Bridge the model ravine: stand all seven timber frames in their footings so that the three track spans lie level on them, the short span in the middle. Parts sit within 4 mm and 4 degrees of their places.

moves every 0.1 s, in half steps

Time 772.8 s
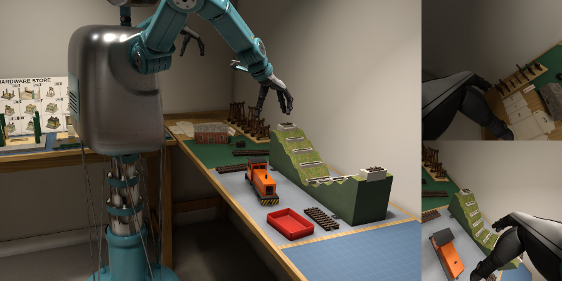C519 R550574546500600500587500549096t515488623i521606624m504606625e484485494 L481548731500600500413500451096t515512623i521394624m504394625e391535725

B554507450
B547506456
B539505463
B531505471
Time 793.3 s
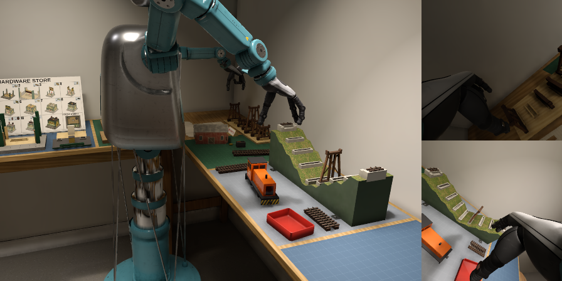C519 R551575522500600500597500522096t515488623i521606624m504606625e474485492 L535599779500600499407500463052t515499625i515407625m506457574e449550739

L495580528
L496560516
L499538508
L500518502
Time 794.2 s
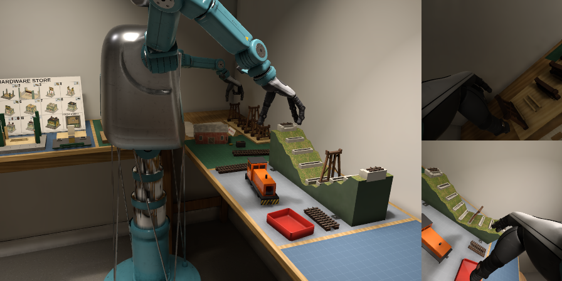C519 R551575522500600500597500522096t515488623i521606624m504606625e474485492 L534616784500600500407500463052t515499625i515407625m506457574e453555736

L502516500
L502522498t500496500i500505500
L502522498t500496500i500505500
L500518500t500496500i500505500
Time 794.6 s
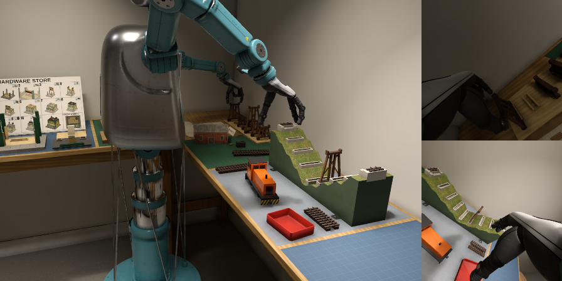C519 R551575522500600500597500522096t515488623i521606624m504606625e474485492 L534620784500600500407500463045t515495624i515414625m506457574e455557735

L500510500t500496500i500505500
Lt500496500i500505500
Lt500496500i500505500
Lt500501500i500501500
Lt500496500i500505500m500500499
Lt501490499i501510499m500500497
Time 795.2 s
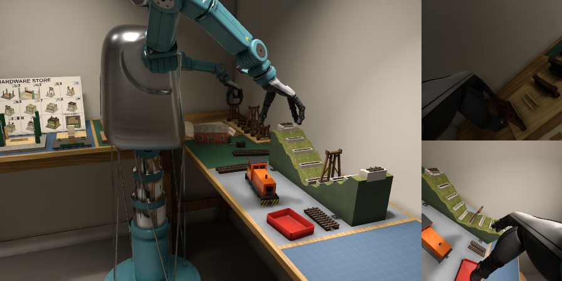C519 R551575522500600500597500522096t515488623i521606624m504606625e474485492 L534621784500600500407500463038t515491624i515420625m506457574e455558735

L500498500t501486499i501513499
L500484500m500500497
L500464498t500485499i501514498m500500497
L504442480m500500497
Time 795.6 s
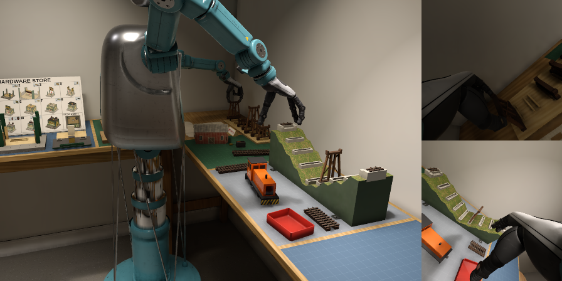C519 R551575522500600500597500522096t515488623i521606624m504606625e474485492 L534616784500600500407500463037t515490624i515420625m506457569e454556736

L511428457t501486499m500500497
L516422435t501485499m500500497
L520424422e472464515
L523430414m500500497
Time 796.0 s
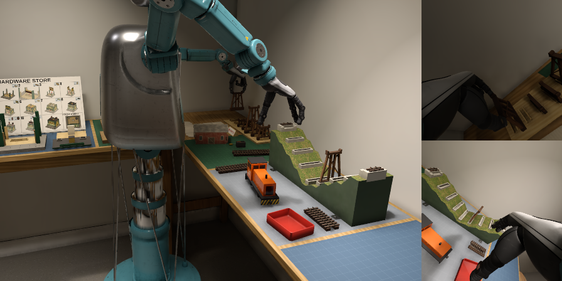C519 R551574522500600500597500522096t515488623i521606624m504606625e474485492 L538600770500600501407501463037t515490624i515421625m506457566e447550739

L525436408
L528444405
L528446405498502500500m500499498
L530452403
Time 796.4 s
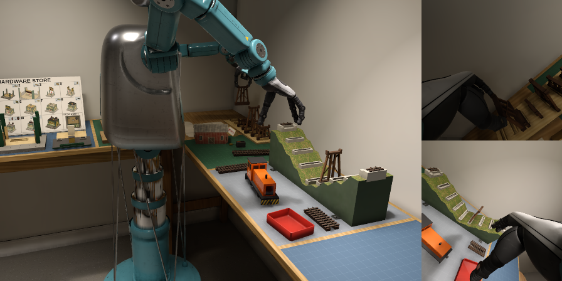C519 R551575522500600500597500522096t515488623i521606624m504606625e474485492 L543589752500600500407501464037t515490624i515421625m506456564e447547740

L532454399
L533458397
L533462397
L532466399e559500481
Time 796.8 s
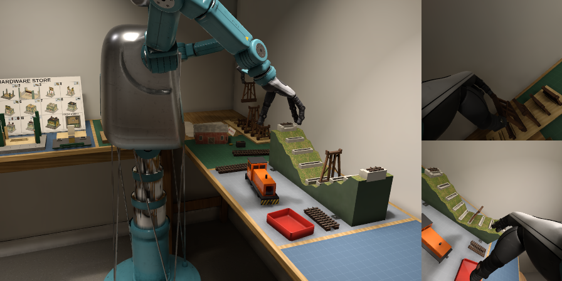C519 R551575522500600500597500522096t515488623i521606624m504606625e474485492 L550579728501600500407501464037t515490624i515421625m506456563e457548737

L533466397
L533468395
L535472395
L535474395500502500500
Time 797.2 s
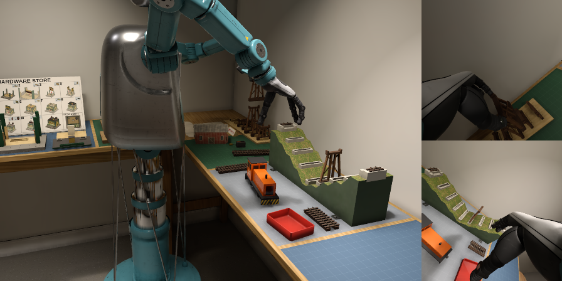C519 R551574522500600500597500522096t515488623i521606624m504606625e473485492 L557573706501600500407501464037t515490624i515421625m506455563e471548731

L535474395
L535476395
L537478396e572484440
L537480394
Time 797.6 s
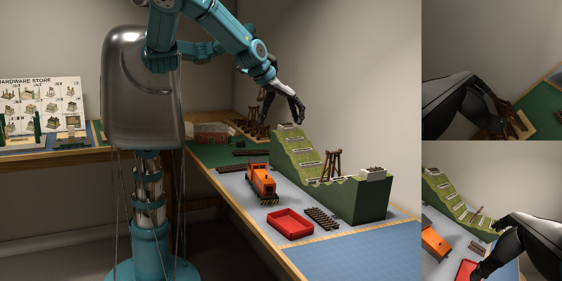C519 R551574522500600500597500522096t515488623i521606624m504606625e473485492 L565568684500600500407500465037t515490624i515421625m506455563e486547719

L535480393
L535482393
L535484393
L535484393
